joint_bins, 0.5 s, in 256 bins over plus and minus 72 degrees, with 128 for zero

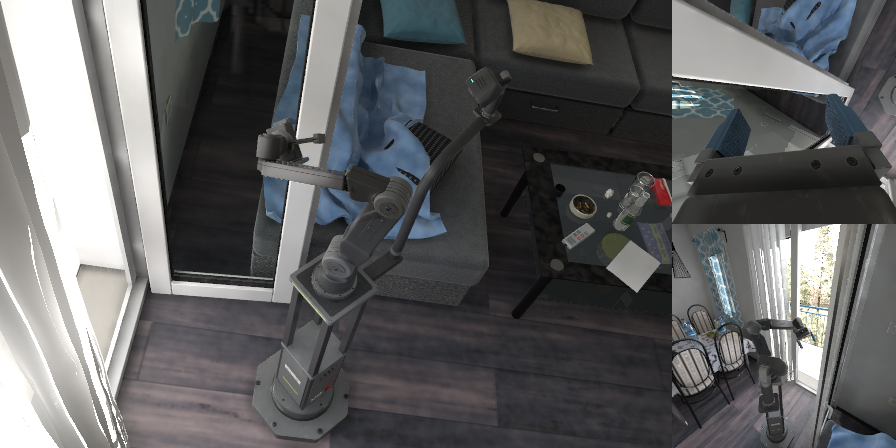R joints -28 -19 126 -51 85 -27, 284 -44 1213, 27 -73 -63, -82 17 -55, 94. Camera -555 790 2531, 35 -46 -81, -64 -75 15

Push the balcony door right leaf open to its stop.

done
